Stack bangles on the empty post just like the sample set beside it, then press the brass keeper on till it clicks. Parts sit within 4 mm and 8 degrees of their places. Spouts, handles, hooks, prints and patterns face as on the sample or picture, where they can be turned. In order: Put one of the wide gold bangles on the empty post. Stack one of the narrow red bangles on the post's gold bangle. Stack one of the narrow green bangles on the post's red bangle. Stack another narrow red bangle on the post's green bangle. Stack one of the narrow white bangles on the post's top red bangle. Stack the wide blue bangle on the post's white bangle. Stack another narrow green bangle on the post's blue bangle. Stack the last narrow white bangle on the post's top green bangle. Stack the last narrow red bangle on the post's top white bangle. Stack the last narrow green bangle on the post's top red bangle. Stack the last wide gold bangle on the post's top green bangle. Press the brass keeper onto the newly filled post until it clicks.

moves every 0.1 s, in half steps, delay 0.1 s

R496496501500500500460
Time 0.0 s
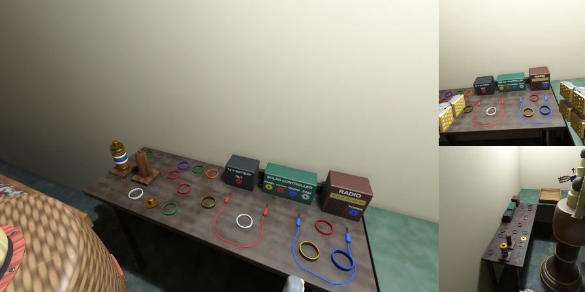C532 R531546265530530591593510466132e468435234

R499494506496494501460
R504492518490486502460
R513486536478472504500
R519482553468458504500
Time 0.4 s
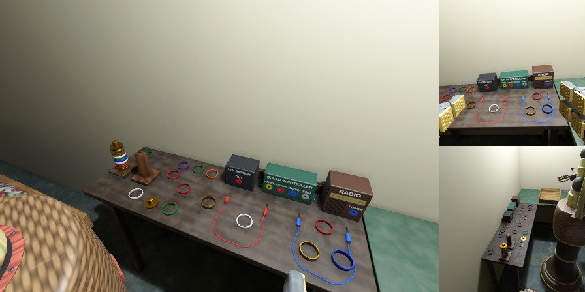C532 R531546267524535591595510471132e469434236

R523476565462448502500
R524476567459444500500
R526476566460444496500
R525476564462446491460
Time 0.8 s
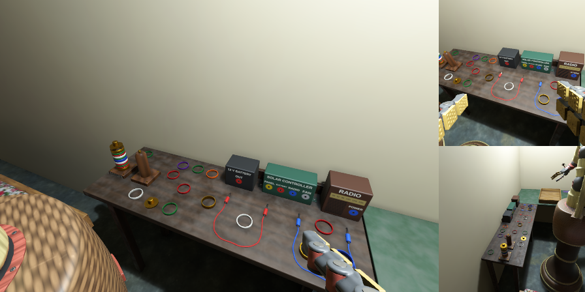C532 R537542280491558581600509505122e473429250

R523476563463446487460
R525474562462446485466
R525474562464446483500
R527474564467446478500
